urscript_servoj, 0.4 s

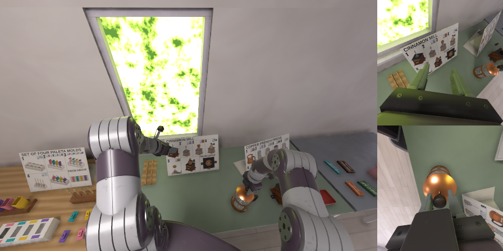R joints -5 47 27 81 0 26 -120, 485 -150 1074, -1 0 -100, 81 58 -1, 38. L joints 35 -7 51 104 -92 -33 -128, 446 310 1282, 67 -20 -72, -26 -97 3, 52. Torso joints 984. Base. Camera 22 33 1869, 71 28 -65, 37 -93 0
servoj([-0.0906, 0.8200, 0.4657, 1.4087, -0.0040, 0.4525, -2.1002]) # right
rq_move(151) # right
servoj([0.6143, -0.1221, 0.8887, 1.8190, -1.5980, -0.5833, -2.2365]) # left
rq_move(113) # left
set_torso([0.984])
set_base([0.000, 0.000, 0.0000])

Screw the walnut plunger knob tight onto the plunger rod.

servoj([-0.0900, 0.8150, 0.4726, 1.4103, -0.0052, 0.4448, -2.4284]) # right
rq_move(244) # right
set_base([0.000, 0.000, -0.0004])
